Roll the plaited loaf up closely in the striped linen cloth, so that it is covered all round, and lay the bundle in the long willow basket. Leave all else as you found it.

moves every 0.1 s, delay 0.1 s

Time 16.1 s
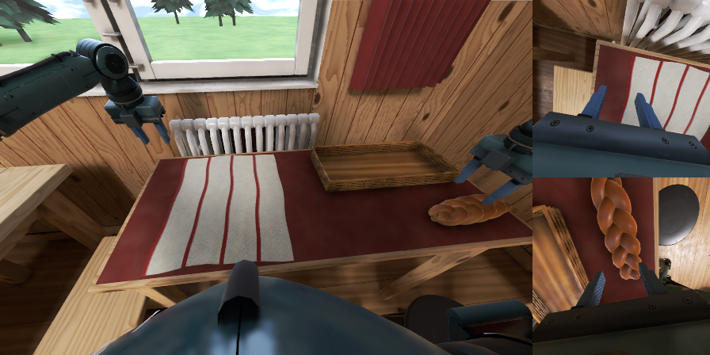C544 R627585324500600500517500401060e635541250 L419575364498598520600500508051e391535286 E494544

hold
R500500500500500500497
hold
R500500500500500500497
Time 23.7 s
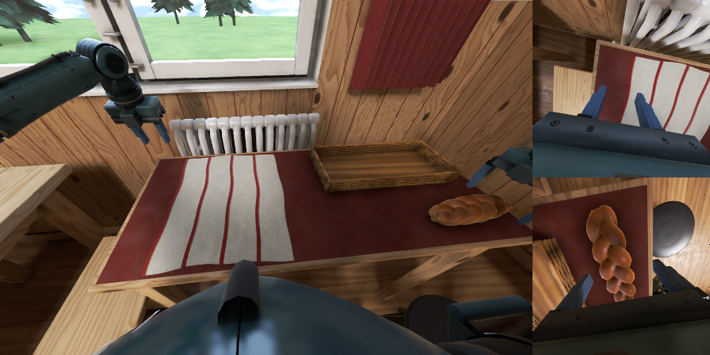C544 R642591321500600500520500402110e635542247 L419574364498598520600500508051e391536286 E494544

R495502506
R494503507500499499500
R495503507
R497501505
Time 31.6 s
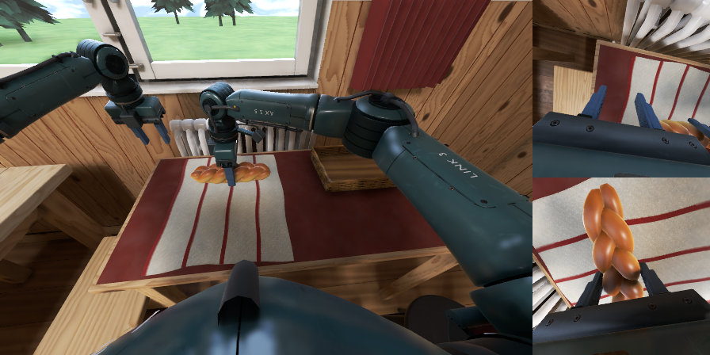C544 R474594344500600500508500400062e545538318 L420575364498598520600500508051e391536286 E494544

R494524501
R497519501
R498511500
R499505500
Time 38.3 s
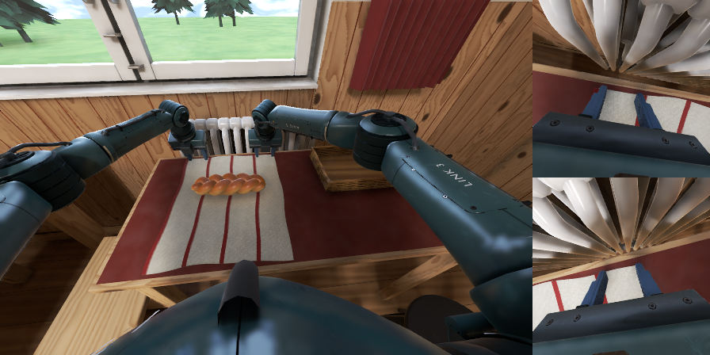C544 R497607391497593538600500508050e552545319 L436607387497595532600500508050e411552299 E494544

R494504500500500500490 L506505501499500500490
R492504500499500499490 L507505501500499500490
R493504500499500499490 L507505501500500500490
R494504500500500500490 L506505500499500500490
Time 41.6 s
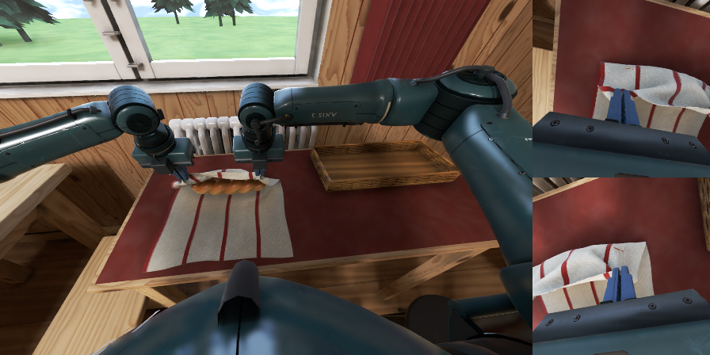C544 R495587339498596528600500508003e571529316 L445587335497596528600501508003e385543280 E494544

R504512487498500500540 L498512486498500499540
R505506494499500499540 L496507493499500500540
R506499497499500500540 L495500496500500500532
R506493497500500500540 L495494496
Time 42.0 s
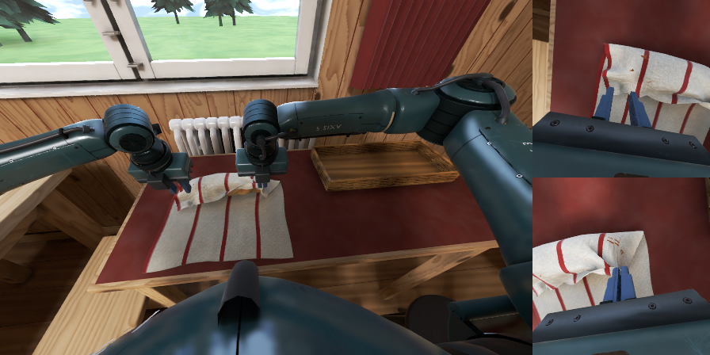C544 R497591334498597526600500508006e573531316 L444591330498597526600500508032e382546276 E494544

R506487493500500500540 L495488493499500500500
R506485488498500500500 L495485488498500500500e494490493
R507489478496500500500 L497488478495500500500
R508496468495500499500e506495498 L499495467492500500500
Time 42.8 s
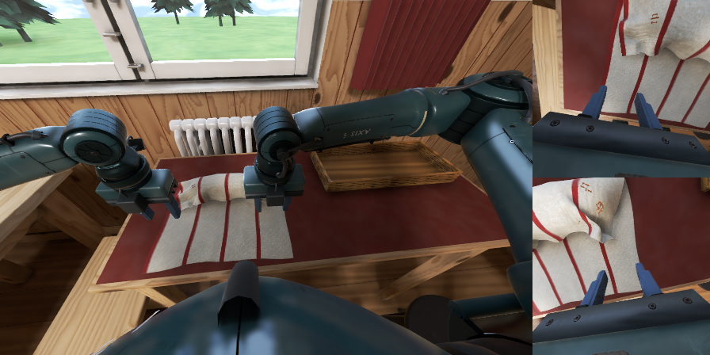C544 R504591310499599512600500508050e579530315 L442590306499600507600500508050e377543268 E494544

R506523459491500499500e498514502 L503523456487500499500
R504523470494500499500 L502523467490500499500
R503522482496500500500 L502522480494500499500
R502520491 L501520489497500500500
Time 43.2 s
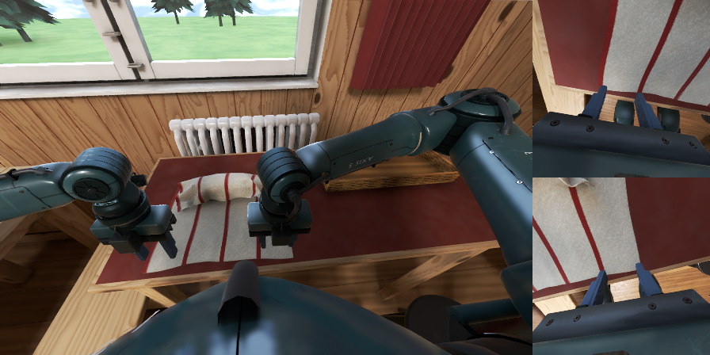C544 R507601294500600501600499507050e578535316 L444600289501599489600500508050e375547264 E494544

R501515497499500500500 L500514496
R500509499 L500509498
R499504500
hold
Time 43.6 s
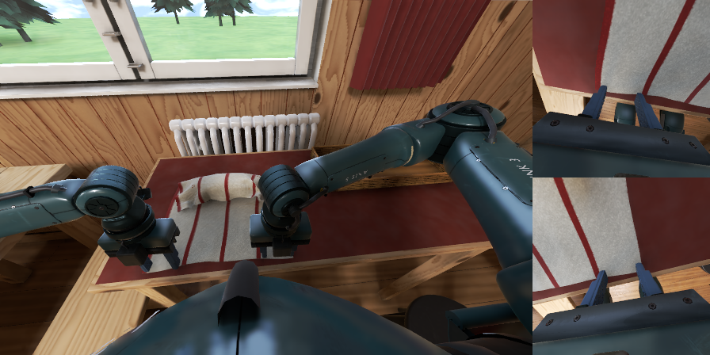C544 R507606293500600500600500507050e578540316 L444606287501599488600500508050e375550263 E494544

hold
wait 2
R500501501 L500501502501500500500
R499502502 L501502505503500500500
R498503502 L501503505503500500500
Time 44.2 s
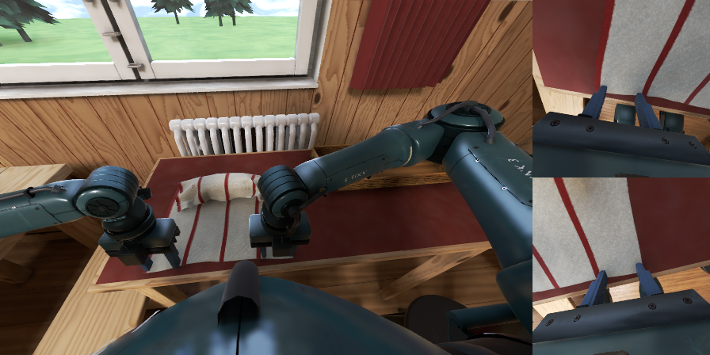C544 R507606293500600500600500507050e578540316 L444606287501599489600500508050e375550263 E494544

R499503502 L501503502502500500500
R500503501 L500503500
R500503500 L500503500
R500503500 L500503500
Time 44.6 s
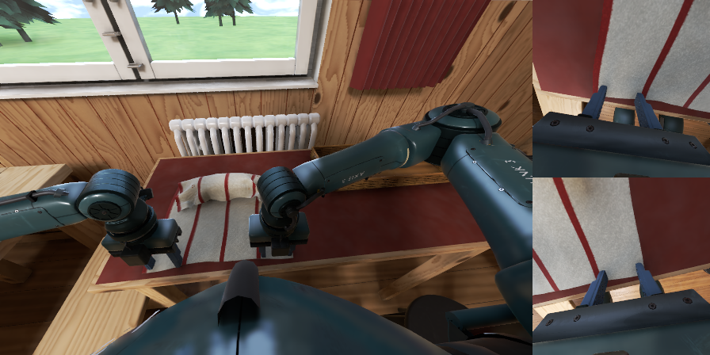C544 R507608294500600500600500507050e578541316 L444607288501600492600500508050e375551263 E494544

L500503500
L500503499
L500504499
R500504500
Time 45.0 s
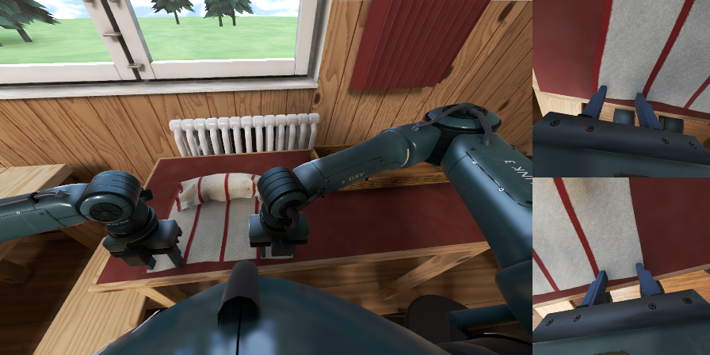C544 R506608294500600500600500507050e578541316 L444608289501600492600500508050e375551263 E494544

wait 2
R497503499500499500490 L503504499499500500490
R494503499500499500490 L506504500499500500490
R493503499500500499490 L507503500499500500490
R493503499500500499490 L507503500499500500490
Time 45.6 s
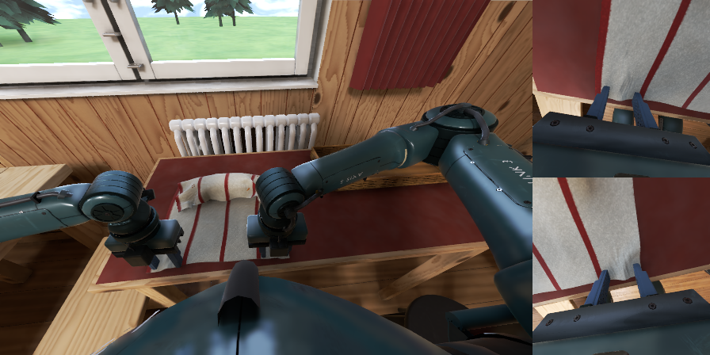C544 R505608294499600500600500508040e576541317 L445608289501600492600500508040e375552264 E494544

R494504500500500500490 L507504500499500500490
R495503500500500500490 L505504500499500500490
R496503500500500500490 L504504500500500500490
R498503500499500500490 L502503499500500500490
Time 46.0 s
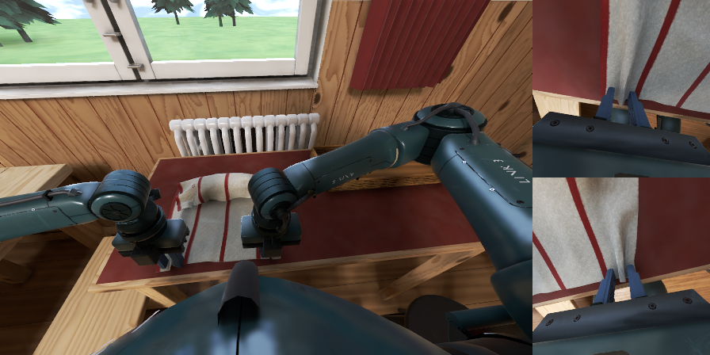C544 R503608294500600500600500508020e573541317 L448608289501600492600500508021e377552267 E494544

R499502500499500500492 L501503499499500500491
R500501500500500500494 L500501500499500500494
R499497501500500500495 L500497501499500500495
R498492503 L500492503
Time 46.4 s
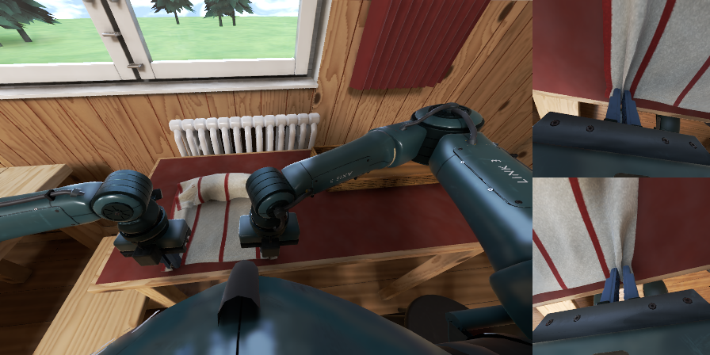C544 R502608293500600500600500508008e573541317 L449607289501600492600499508003e377552268 E494544

R497487505 L501487506
R498486506 L502487507
R499491504 L501492504
hold
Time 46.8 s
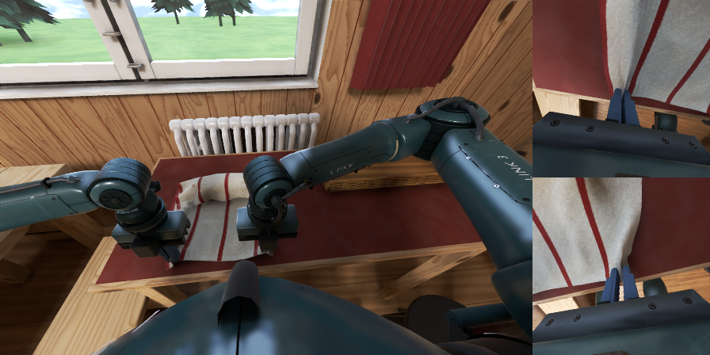C544 R501603295500600500600500508008e573539317 L449603291501600491600500508003e378551269 E494544

hold
L500500500
R500500501 L500499501
R499496504 L500495504
R499490508 L500490508
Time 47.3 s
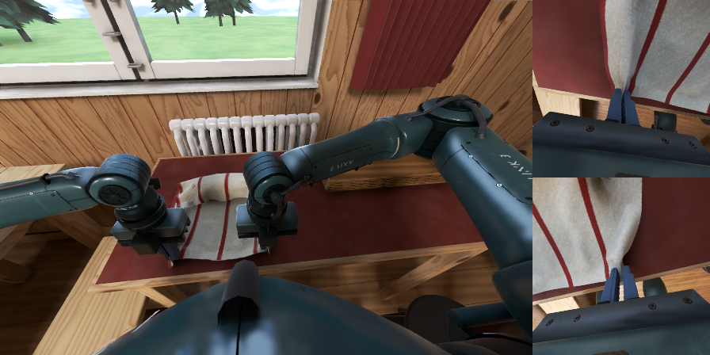C544 R501602296500600500600500508008e573538317 L449602291501600491600500508003e378550269 E494544

R499482515 L499482516501500500500
R499475523500501500500 L498475523
R499471531 L498472531501500501500
R498471537 L497472538502500501500
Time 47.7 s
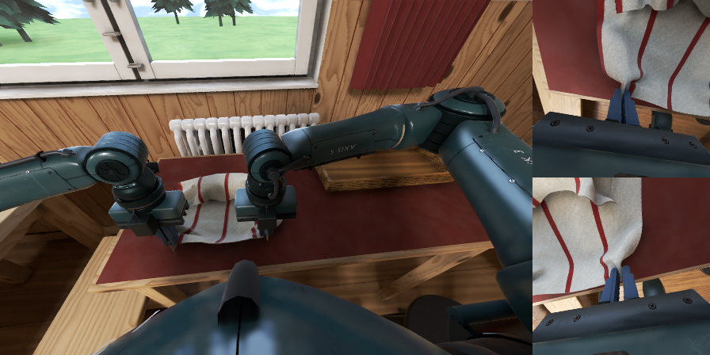C544 R500595302500600500600500508008e574535317 L449594298501600492600500508003e380547272 E494544

R498476542 L497476543e511486516
R498481546 L497481546501500500500
R497486549e492493501 L496487549502500500500
R497492550 L496492550
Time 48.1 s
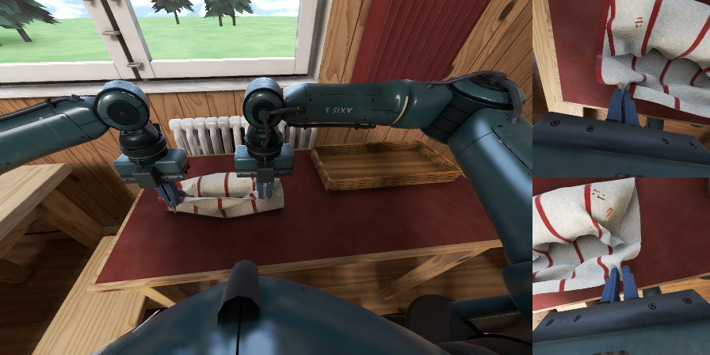C544 R499583321500600500600500508008e574530316 L447583316500600494600500508003e385541279 E494544

R498500549 L496499550502500501500
R498506547 L496506549503500501500
R498513544501500499500 L496513545
R498520538 L496520539503500500500
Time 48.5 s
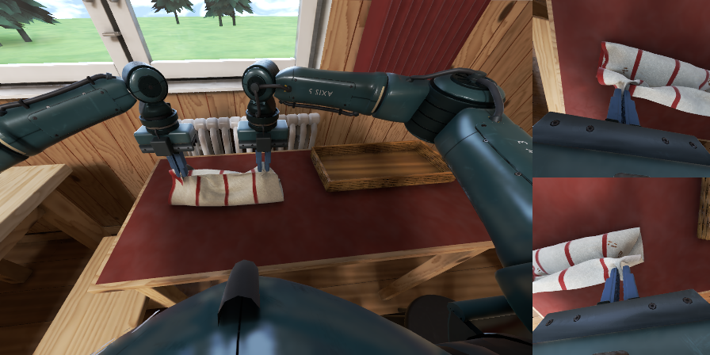C544 R497582342500600499600500508008e568531317 L446582338500600496600500508003e393541288 E494544

R498526529 L498527530
R499530522 L498531521502500501500
R499530513 L499531513502500501500
R500529507 L499530508
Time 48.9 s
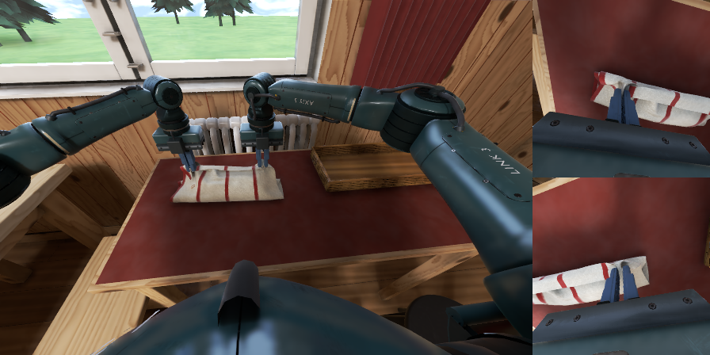C544 R496593356500600500600500507008e562536318 L444592352500600499600500508003e400545293 E494544

R501524504 L499525504
R502519503500500500540 L498520502501500500540e499507498
R503512501500500500540 L497513500501500500540e498501499
R504506500500500500538 L495507500500500500540e497500498
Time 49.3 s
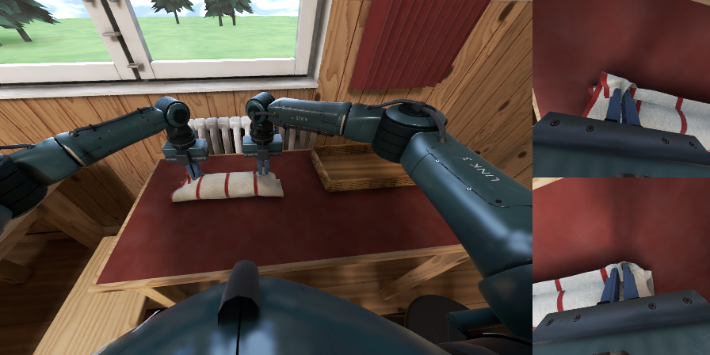C544 R497603358500600500600500508012e560542319 L444604354500600500600500508009e401550293 E494544

R506499501 L495500501500500500532e498502498
R506493503 L494495502e498498499
R505486504500501500500 L493489503
R504480505500503500500 L491482504
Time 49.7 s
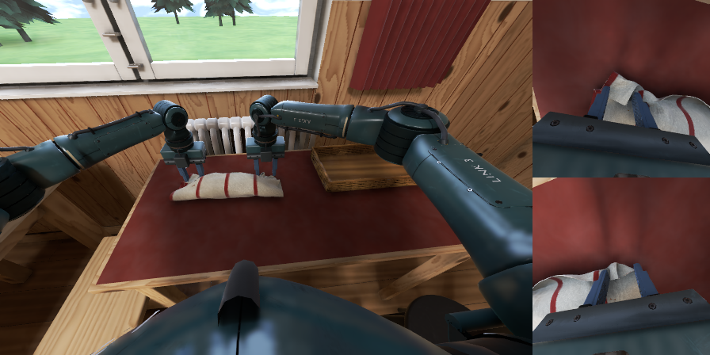C544 R499603359500600500600500508048e562542319 L442604355500600500600500508045e400550292 E494544

R500472501500509500500 L485475500
R495468496500516500540 L479470494
R489470490500523500540 L472470485
R483476486501529500540 L465470478
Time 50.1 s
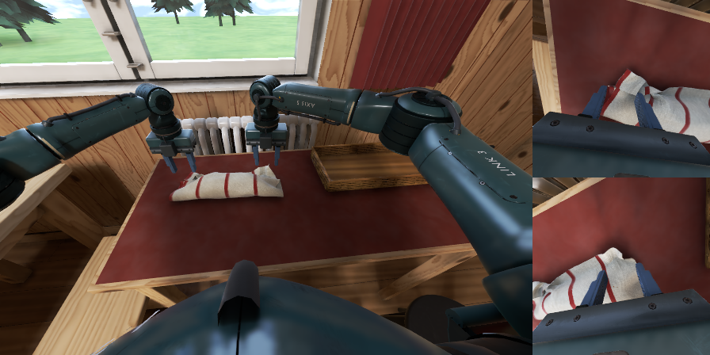C544 R499592359500600500600500494053e562536318 L435594354500600500600500508050e396545290 E494544

R479484486501533500540 L461470474
R477492487500534500539 L460471472
R476498488500535500500e482494499 L461472472e474488469
R475502489500535501500 L465474475e479489471
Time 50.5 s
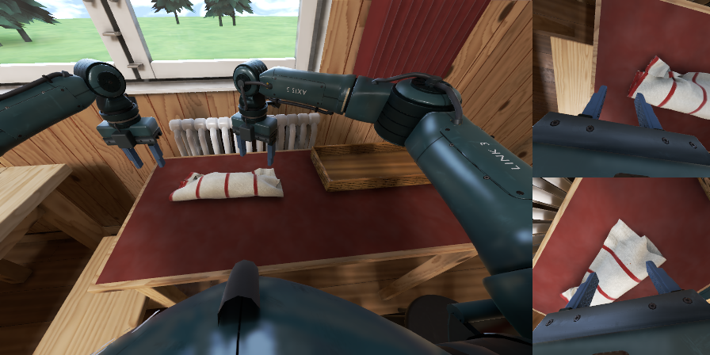C544 R490584353501600500585500448089e557532318 L418580343500600501600500508050e384540278 E494544

R475503489500535501500 L471479480e485492477
R475504490500534500500 L480486485
R476504490501533500500 L489493492
R478505491501531500500 L495496497
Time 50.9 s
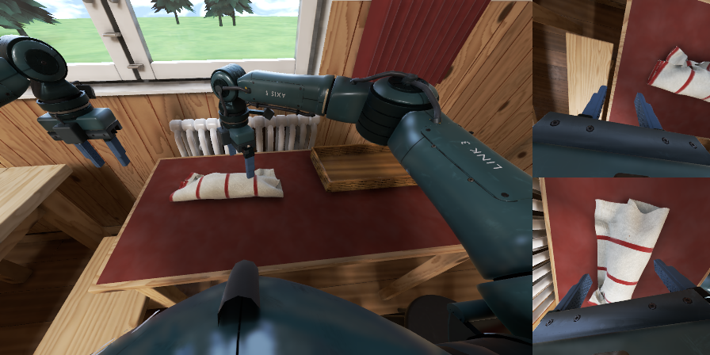C544 R480586348500600500547500412110e548531317 L406571334500600501600500508050e377537267 E494544

R483508493500525500500
R487510495500518500500
R493509497500509501500
R498507499500503501500
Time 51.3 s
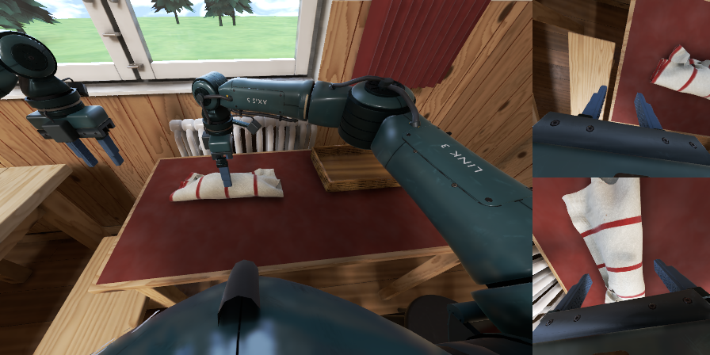C544 R472589345501600500511500401110e541533316 L404570333500600500600500508050e376537267 E494544

R500504500501501500500
hold
R500500500500500500500
hold
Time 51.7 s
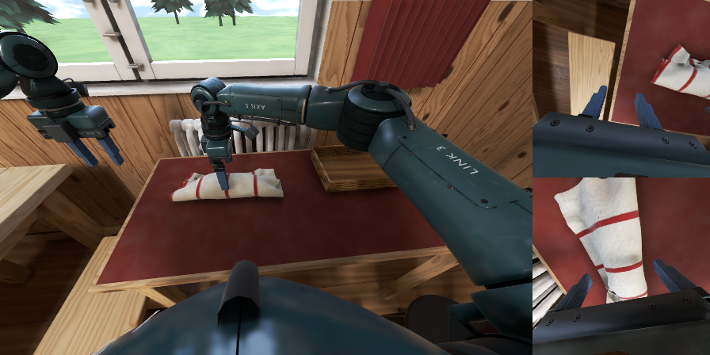C544 R471591345500600501507501400110e541533317 L405570333499600500600500508050e376537267 E494544

hold
R500502500500501500500
R500505500500503500500
R500506499499503500500
R500506499499503500500
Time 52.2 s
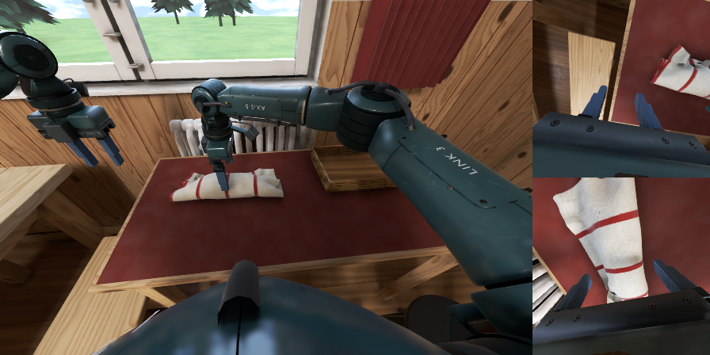C544 R471592345500600500505500400110e541534317 L405570333499600500600500508050e376537267 E494544

R500505500500503500500
R500505500500503500500
R500505500
R500506500500501500497
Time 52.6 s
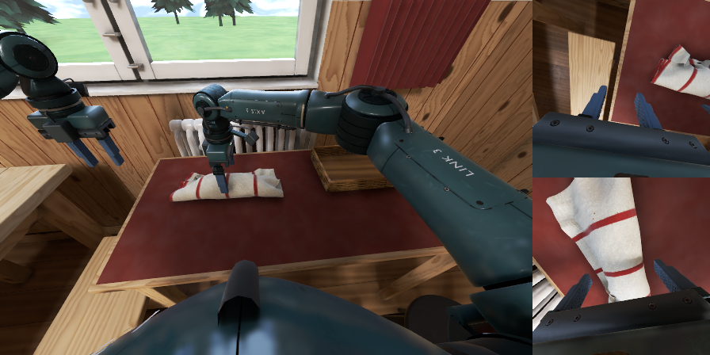C544 R471594344500600499501499400110e541535317 L405570333499600500600500508050e376537267 E494544

R500506500
R500505500500500500497
R500505500
R500506500500500500497
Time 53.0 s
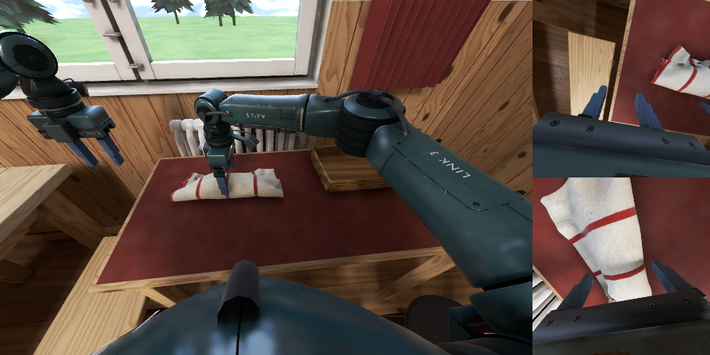C544 R471597344500600499500499400104e541537317 L405570333499600500600500508050e376537267 E494544

R500506500
R500505500500500500497
R500505500
R500506500500500500497
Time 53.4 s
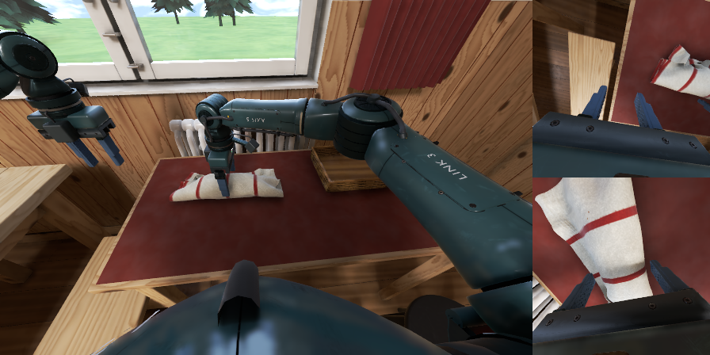C544 R471599344500600499500499400098e541538317 L405570333499600500600500508050e376537267 E494544

R500506500
R500505500500500500497
R500505500
R500506500500500500497
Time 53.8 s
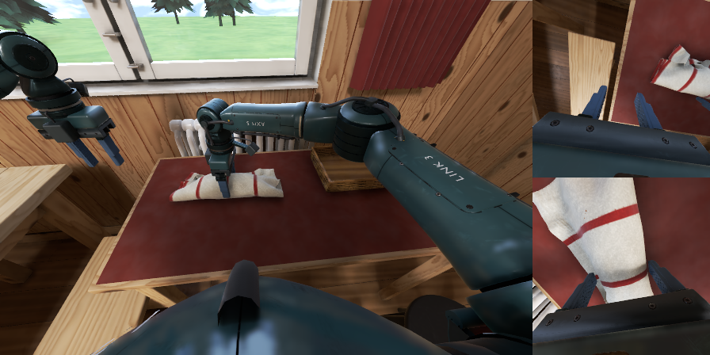C544 R471602344500600499500499400092e540539317 L405570333499600500600500508050e376537267 E494544

R500506500
R500505500500500500497
R500505500
R500505500500500500497
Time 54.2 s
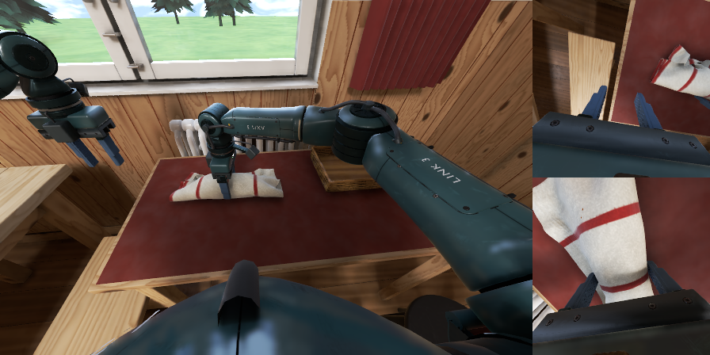C544 R471604344500600499500499400086e540540317 L405570333499600500600500508050e376537267 E494544

R500503500
R500501500500500500497
hold
R500501500500500500497
